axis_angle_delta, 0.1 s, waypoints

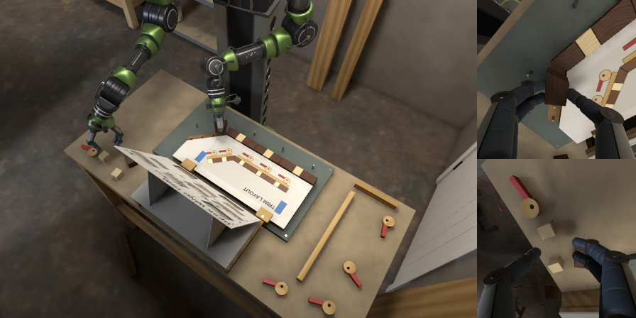R 609 -234 88, 19 -3 -98, -85 49 -18, 48, tips 0 -33 146, 12 32 147, -12 32 146. L 345 106 97, 0 0 -100, 82 57 0, 28, tips 0 22 144, 12 -22 146, -12 -22 146. Base. Camera 1017 521 1094, -47 -24 -85, -44 90 -1

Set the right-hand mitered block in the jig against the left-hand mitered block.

right position: 2.0 -2.7 0.2; rotation: -0.27 -0.14 0.95 18.9; gripper: 4.7; thumb: 0.0 0.1 0.0; index: 0.0 0.0 0.0; middle: 0.0 0.0 0.0
left position: 0.0 0.0 0.0; rotation: -0.13 -0.06 0.99 0.5; gripper: 1.4; thumb: 0.0 -2.6 -1.1; index: 0.0 2.3 -0.9; middle: 0.0 2.3 -0.9
base: 0.0 0.0 0.0
